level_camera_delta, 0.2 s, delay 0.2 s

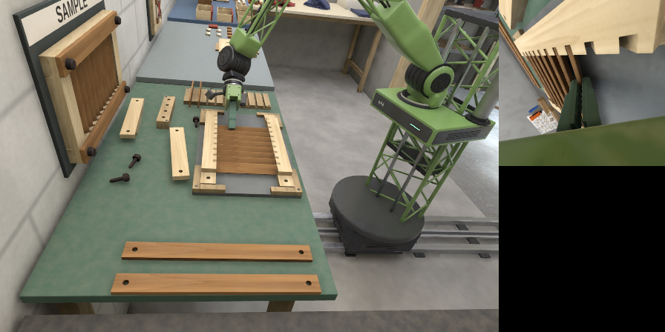R -1 540 900, 5 71 -71, -5 71 70, 5. Base. Camera 564, 6 60 80, 99 -11 0

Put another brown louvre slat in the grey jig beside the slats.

R500501499500500500515 B500500500
